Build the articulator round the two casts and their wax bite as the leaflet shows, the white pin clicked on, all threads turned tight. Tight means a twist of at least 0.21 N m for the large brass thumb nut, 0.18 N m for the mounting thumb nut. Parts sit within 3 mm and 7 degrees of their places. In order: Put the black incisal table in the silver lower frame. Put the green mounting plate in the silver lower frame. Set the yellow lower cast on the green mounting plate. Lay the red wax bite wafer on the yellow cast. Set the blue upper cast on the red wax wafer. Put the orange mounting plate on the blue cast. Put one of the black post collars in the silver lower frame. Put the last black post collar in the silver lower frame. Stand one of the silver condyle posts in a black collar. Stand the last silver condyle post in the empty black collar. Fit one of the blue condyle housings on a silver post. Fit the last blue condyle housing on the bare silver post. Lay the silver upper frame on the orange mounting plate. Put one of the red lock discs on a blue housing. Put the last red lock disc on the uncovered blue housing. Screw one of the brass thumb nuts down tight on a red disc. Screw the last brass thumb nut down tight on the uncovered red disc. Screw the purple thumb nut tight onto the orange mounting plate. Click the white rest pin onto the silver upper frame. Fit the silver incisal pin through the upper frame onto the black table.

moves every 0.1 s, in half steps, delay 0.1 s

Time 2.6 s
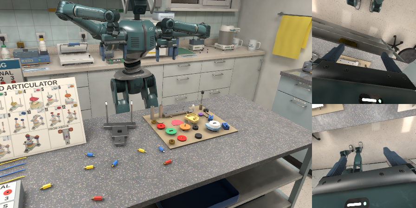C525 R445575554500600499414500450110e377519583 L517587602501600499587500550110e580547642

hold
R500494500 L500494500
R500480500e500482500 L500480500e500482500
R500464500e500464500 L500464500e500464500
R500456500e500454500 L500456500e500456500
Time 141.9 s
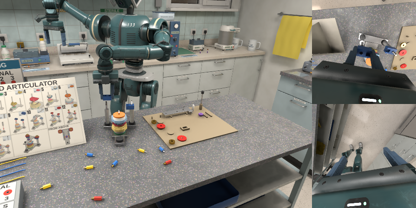C525 R355565590499600500408500539110e337509662 L445607496500600499599501514038e510559535

L502510502498502500500
L502510502
L500510500
L500510500
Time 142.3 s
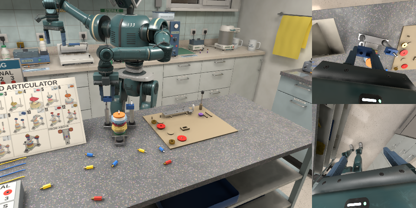C525 R355565590499600500408500539110e337509662 L445609496500600498599501513038e511560535

L500510500
L500510500
L500510500
L500510500
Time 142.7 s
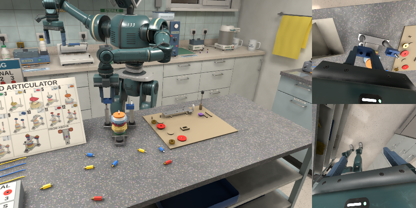C525 R355565590499600500408500539110e337509662 L445611496500600498599500513038e510561535

L500512500
L500512500
L500510502
L500508502
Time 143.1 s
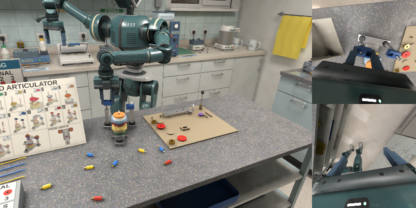C525 R355565590499600500408500539110e337509662 L445614496500600498599501513038e510562535

L500508502
hold
hold
L500506502
L498500502
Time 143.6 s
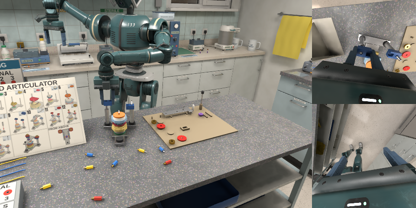C525 R355565590499600500408499539110e337509662 L445614496499600497599501513038e511562535

L498496502
hold
L500502502
L500504502
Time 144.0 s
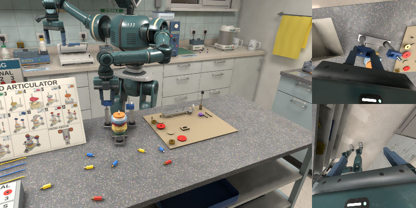C525 R355565590499600500408500539110e337509662 L445614496500600498599501513038e510562535

hold
hold
hold
L500514502
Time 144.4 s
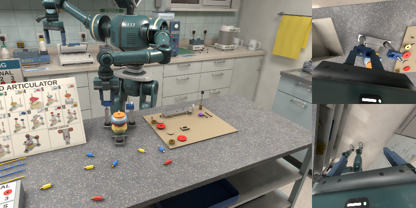C525 R355565590499600500408499539110e337509662 L445615496500600498599501513038e510562535

L500526502
L500528502
L500520502
L500512502
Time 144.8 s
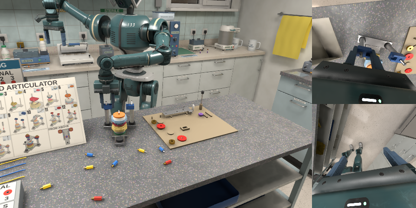C525 R355565590499600500408499539110e337509662 L445619496500600498599501513038e510564536

hold
hold
L500500500
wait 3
L500500500500500500511
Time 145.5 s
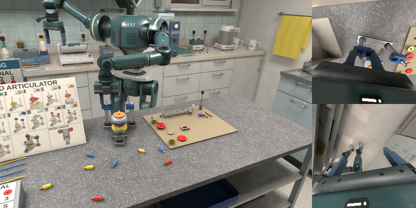C525 R355565590499600500408500539110e337509662 L445619496500600498599501513038e510565536

hold
hold
hold
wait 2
L500464500
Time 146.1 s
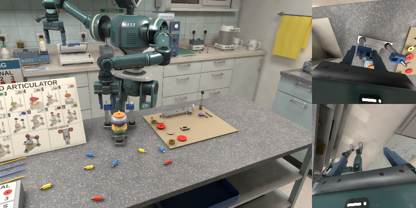C525 R355565590499600500408500539110e337509662 L445620496500600498599501513049e510565536

L500430502
L506416503500496500500
L515426506500490500504
L536448514500478500500
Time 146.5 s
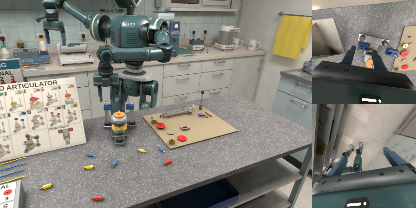C525 R355565590499600500408500539110e337509662 L445608497500600498599501514049e511560535

L557474525502468498500
L584500535502452498500
L602518544500438500500
L614528550500432500500
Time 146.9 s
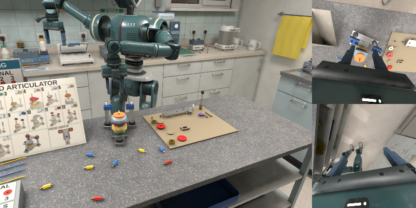C525 R355565590499600500408500539110e337509662 L456601501500600498593500537053e523558536

L615530552502432500500
L617532553502430500500
L617534553502430500500
L618534551502430500500
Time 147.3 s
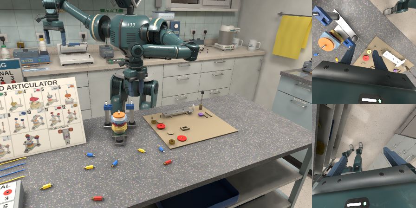C525 R355565590499600500408500539110e337509662 L481608512500600499564501577053e548560546

L618532551502430498500
L617532553500430498500
L615532552500432500500
L616532550500432500500
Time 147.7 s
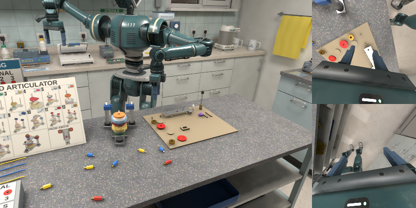C525 R355565590499600500408500539110e337509662 L506615522501600499518500598053e569556563

L610532548500436500500
L593536541500444500500
L574542532500456500500
L547556522500472500500
